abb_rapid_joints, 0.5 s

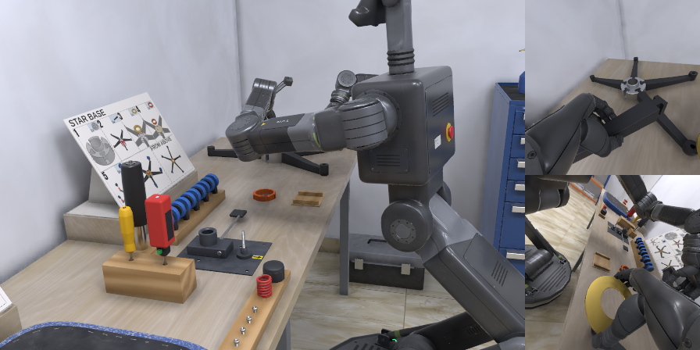R joints 45 81 -37 114 119 -73 -60, 360 -295 134, 0 7 -100, 7 100 7, 96, tips 17 -14 121, 22 112 121, 4 111 123, -13 109 121, -28 102 104. L joints 83 0 -69 75 58 -65 53, 539 -192 171, -16 -36 -92, -90 43 -1, 26, tips 16 -26 124, 20 -69 126, 4 -67 125, -13 -65 121, -28 -64 109. Torso joints 223. Base. Camera -374 1224 591, 53 -78 -32, -83 -55 -4
T_ROB_R: MoveAbsJ [45.4,80.5,-37.0,114.3,118.7,-73.0,-59.8], vmax, fine, tool0;
T_ROB_R: g_MoveTo 96.0;
T_ROB_R: Set_thumb [16.7,-13.8,121.2];
T_ROB_R: Set_index [22.1,112.4,121.1];
T_ROB_R: Set_middle [4.0,111.5,123.5];
T_ROB_R: Set_ring [-12.6,108.5,121.1];
T_ROB_R: Set_little [-28.1,102.1,103.5];
T_ROB_L: MoveAbsJ [82.6,-0.1,-68.9,74.5,57.9,-64.5,52.8], vmax, fine, tool0;
T_ROB_L: g_MoveTo 26.4;
T_ROB_L: Set_thumb [16.3,-26.4,124.0];
T_ROB_L: Set_index [20.2,-68.6,125.6];
T_ROB_L: Set_middle [3.9,-67.0,124.8];
T_ROB_L: Set_ring [-12.7,-64.6,121.3];
T_ROB_L: Set_little [-28.0,-64.3,109.3];
Set_torso [222.6];
Set_base [0.0,0.0,0.0];

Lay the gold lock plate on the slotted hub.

T_ROB_R: MoveAbsJ [45.6,80.3,-37.0,114.5,118.5,-73.1,-59.2], vmax, fine, tool0;
T_ROB_R: Set_thumb [14.6,-2.4,123.1];
T_ROB_R: Set_index [21.4,103.7,124.3];
T_ROB_R: Set_middle [3.9,101.9,125.0];
T_ROB_R: Set_ring [-11.8,105.0,122.1];
T_ROB_R: Set_little [-28.1,102.3,103.8];
T_ROB_L: MoveAbsJ [82.7,0.1,-68.8,74.7,58.1,-64.7,52.7], vmax, fine, tool0;
T_ROB_L: g_MoveTo 11.9;
T_ROB_L: Set_thumb [19.0,-58.1,111.1];
T_ROB_L: Set_index [20.4,-52.3,121.3];
T_ROB_L: Set_middle [4.7,-58.8,122.0];
T_ROB_L: Set_ring [-12.3,-59.8,119.8];
T_ROB_L: Set_little [-27.9,-65.0,109.3];
Set_base [48.1,-119.4,8.1];
